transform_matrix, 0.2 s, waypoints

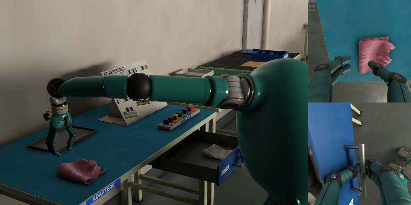R 299 -133 673, 43 19 -88, -81 -34 -48, 0, tips 0 -2 142, 12 9 146, -12 9 146. L 415 727 918, 0 0 -100, 29 -96 0, 40, tips 0 29 146, 12 -27 146, -12 -28 147. Base. Camera -881 1237 1481, 78 -56 -28, -59 -81 -2
right matrix: 0.387 -0.813 0.435 0.299 -0.922 -0.336 0.193 -0.133 -0.011 -0.476 -0.880 0.673; gripper: 0.000; thumb: 0.000 -0.002 0.142; index: 0.012 0.009 0.146; middle: -0.012 0.009 0.146
left matrix: 0.956 0.294 0.003 0.415 0.294 -0.956 0.004 0.727 0.004 -0.003 -1.000 0.918; gripper: 0.040; thumb: 0.000 0.029 0.146; index: 0.012 -0.027 0.146; middle: -0.012 -0.028 0.147
base: 0.000 0.000 0.000

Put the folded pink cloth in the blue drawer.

right matrix: 0.389 -0.815 0.431 0.297 -0.921 -0.337 0.194 -0.134 -0.013 -0.472 -0.881 0.679; thumb: 0.000 0.013 0.133; index: 0.012 -0.007 0.138; middle: -0.012 -0.008 0.138
left matrix: 0.955 0.296 0.003 0.415 0.296 -0.955 0.008 0.727 0.006 -0.006 -1.000 0.918; thumb: 0.000 0.029 0.145; index: 0.012 -0.028 0.146
